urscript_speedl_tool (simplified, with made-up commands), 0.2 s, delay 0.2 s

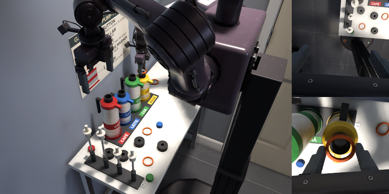R -23 894 1230, 0 100 0, 29 0 96, 54. L -141 476 613, 0 100 0, 47 0 88, 110. Base. Camera 1111, 0 67 74, 100 0 0

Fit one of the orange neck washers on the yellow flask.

right: speedl(in_tool([-0.003, -0.001, 0.035, 0.00, 0.00, 0.00]), a=5)
right: rq_move(149)
left: speedl(in_tool([0.000, 0.000, 0.000, 0.00, 0.00, 0.00]), a=5)
left: rq_move(0)
set_base([0.000, 0.000, 0.00])
